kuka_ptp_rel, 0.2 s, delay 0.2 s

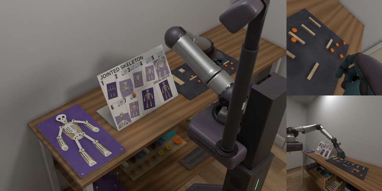R joints -4 67 -57 96 50 21 24, 457 -381 88, 0 1 -100, 2 -100 -1, 22, tips 17 21 106, 17 73 108, 6 44 74, -10 40 66, -22 39 60. Torso joints 738. Base. Camera -561 1017 1364, 57 -49 -66, -65 -76 0

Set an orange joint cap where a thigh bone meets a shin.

GRIP(22.5)
SET_base({forward 0.0, left -12.7, turn_left 0.00})
